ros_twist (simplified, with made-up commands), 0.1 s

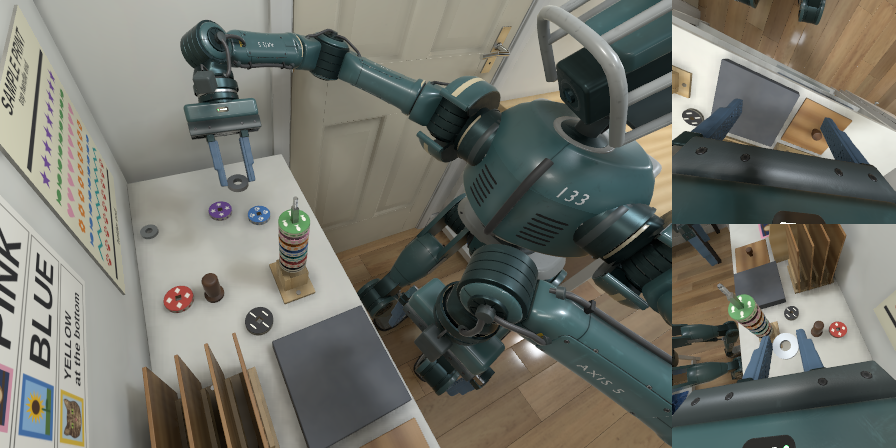R 527 -307 238, 18 68 -71, 97 -26 0, 35. L 435 84 167, 0 0 -100, 0 100 0, 110. Base. Camera 680 88 637, -46 -44 -77, -79 60 13

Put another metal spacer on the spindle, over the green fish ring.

right_twist: {linear: {x: -0.132, y: 0.159, z: 0.156}, angular: {x: -0.02, y: -0.04, z: 0.63}}
right_gripper: {position: 0.026}
left_twist: {linear: {x: 0.000, y: 0.000, z: 0.000}, angular: {x: 0.00, y: 0.00, z: 0.00}}
left_gripper: {position: 0.110}
cmd_vel: {linear: {x: 0.000, y: 0.000}, angular: {z: 0.00}}
